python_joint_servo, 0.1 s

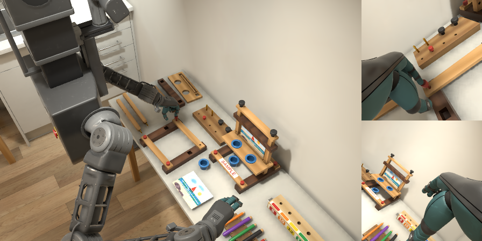R joints -50 26 81 120 111 -76 -50, 236 -562 372, 39 14 -91, 86 30 41, 96, tips 15 -12 123, 21 106 124, 4 106 125, -13 107 122. L joints 28 42 -66 115 7 -72 70, 447 128 91, 0 1 -100, -100 0 0, 22, tips 15 -21 124, 15 -73 126, 6 -43 74, -10 -40 66. Torso joints 558. Base. Camera -114 -946 1366, 34 59 -73, 85 -53 -3
right.servo_j([-0.869, 0.461, 1.406, 2.101, 1.935, -1.331, -0.880])
right.gripper.move(0.096)
right.move_thumb(0.015, -0.012, 0.123)
right.move_index(0.021, 0.106, 0.124)
right.move_middle(0.004, 0.106, 0.125)
right.move_ring(-0.013, 0.107, 0.122)
left.servo_j([0.480, 0.740, -1.158, 2.004, 0.121, -1.265, 1.222])
left.gripper.move(0.022)
left.move_thumb(0.015, -0.021, 0.124)
left.move_index(0.015, -0.073, 0.126)
left.move_middle(0.006, -0.043, 0.074)
left.move_ring(-0.010, -0.040, 0.066)
torso.move(0.558)
base.move(0.000, 0.000, 0.000)

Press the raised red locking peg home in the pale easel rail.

right.servo_j([-0.869, 0.460, 1.407, 2.101, 1.935, -1.331, -0.880])
left.servo_j([0.468, 0.745, -1.157, 1.994, 0.115, -1.239, 1.231])
left.move_index(0.015, -0.072, 0.126)
